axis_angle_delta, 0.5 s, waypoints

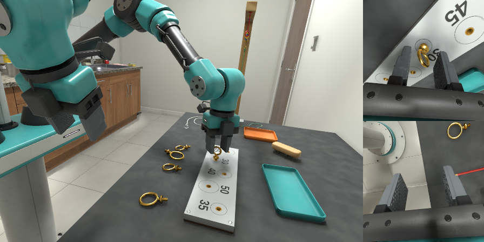R 520 -225 197, 0 39 -92, 100 0 -1, 57. L 739 70 64, 0 0 -100, 84 55 0, 38. Camera 773 -498 331, -24 91 -33, 96 28 6

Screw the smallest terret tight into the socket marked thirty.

left position: 0.0 0.0 0.0; rotation: 0.00 0.00 1.00 60.2
